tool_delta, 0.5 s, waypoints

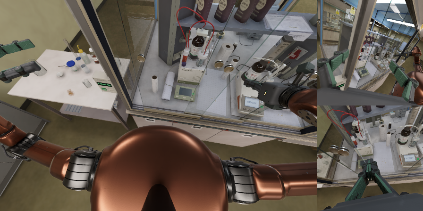R 387 412 320, 4 64 77, 100 0 -5, 0. L -387 256 312, 81 8 58, 58 -9 -81, 130. Camera 1907, 0 89 46, 100 0 0

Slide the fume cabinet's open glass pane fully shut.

R507480551501500499501 L372471543516492499438
